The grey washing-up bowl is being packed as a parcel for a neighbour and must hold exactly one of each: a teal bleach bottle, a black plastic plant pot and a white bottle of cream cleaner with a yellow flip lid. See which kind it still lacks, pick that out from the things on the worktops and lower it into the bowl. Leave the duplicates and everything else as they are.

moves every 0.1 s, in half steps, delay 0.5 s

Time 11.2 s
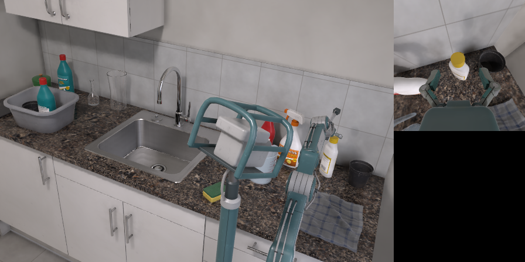C529 R666703637557554562574500432070

R516522518501500498500
R511516512
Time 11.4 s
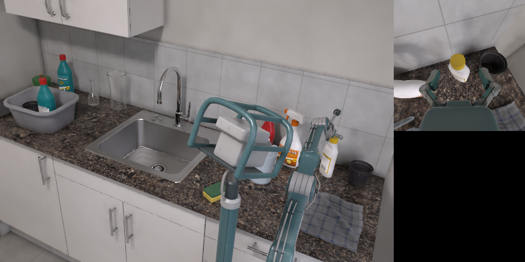C529 R668707639557554562574500432070

R508506506503498500500
R506502502
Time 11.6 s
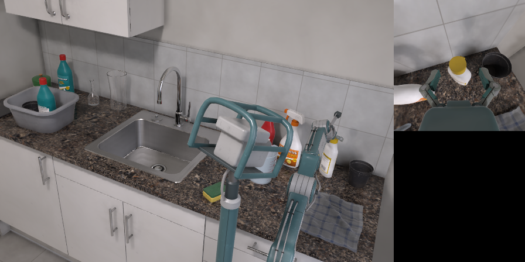C529 R670710642557553563574500432070

hold
hold
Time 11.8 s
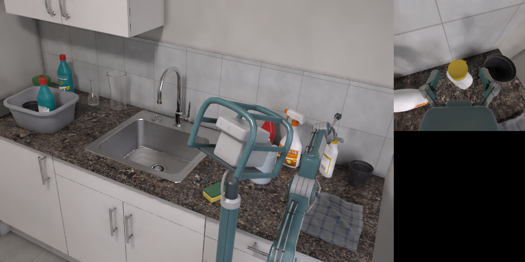C529 R673714646558552563574500432070

R501498496500502500460
R501498496500502500460
